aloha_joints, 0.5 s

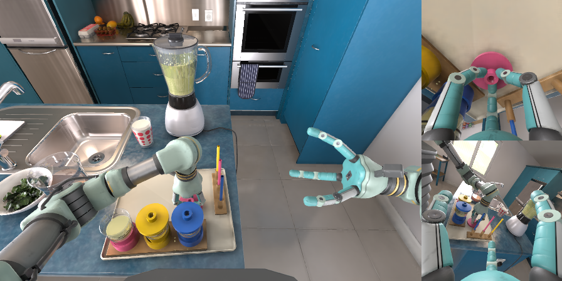R joints 3 49 6 116 153 -74 48, 393 -211 292, 21 98 1, 98 -21 0, 142, tips 0 -82 146, 71 41 147, -71 41 146. L joints 53 20 -67 98 102 -128 -68, 463 68 31, 0 0 -100, 100 -1 0, 18, tips 0 17 146, 15 -9 146, -16 -8 146. Torso joints 503. Base. Head 0 43. Camera 109 -2 643, 73 0 -68, 0 -100 0
[0.932, 0.345, -1.164, 1.713, 1.780, -2.230, -1.178, 0.13, 0.000, 0.017, 0.146, 0.015, -0.009, 0.146, -0.016, -0.008, 0.146, 0.061, 0.863, 0.103, 2.029, 2.672, -1.299, 0.834, 1.00, 0.000, -0.082, 0.146, 0.071, 0.041, 0.147, -0.071, 0.041, 0.146, 0.503, 0.000, 0.000, 0.000, 0.001, 0.750]

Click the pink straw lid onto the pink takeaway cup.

[1.037, 0.363, -1.190, 1.772, 1.933, -2.288, -1.066, 0.02, 0.000, -0.006, 0.133, -0.013, 0.008, 0.125, 0.013, 0.007, 0.125, 0.060, 0.863, 0.103, 2.029, 2.672, -1.299, 0.833, 1.00, 0.000, -0.081, 0.147, 0.071, 0.041, 0.147, -0.071, 0.041, 0.146, 0.504, 0.000, 0.000, 0.000, 0.001, 0.750]
